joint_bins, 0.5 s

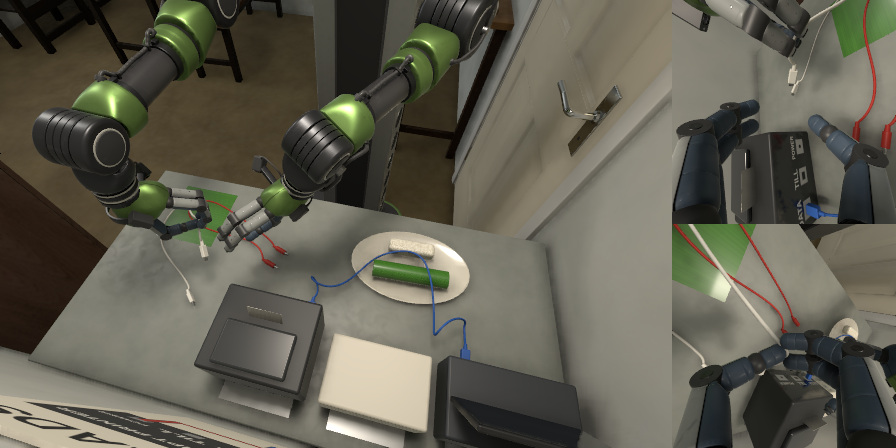R joints -8 13 77 -3 -86 -128, 489 -106 133, -40 41 -82, -59 57 58, 0, tips 0 -7 130, 12 5 131, -12 6 131. L joints -19 -5 94 21 -80 -10, 495 -11 152, 59 -56 -58, -67 7 -74, 52, tips 0 35 146, 12 -34 147, -12 -34 147. Torso joints 815. Base. Camera 701 259 635, -51 -21 -83, -39 92 0

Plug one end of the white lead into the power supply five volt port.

128 128 128 128 128 128 0 128 128 128 128 128 128 128 128 128 127 143 91 150 149 86 81 128 122 128 128 133 128 128 134 128 128 128 128 128
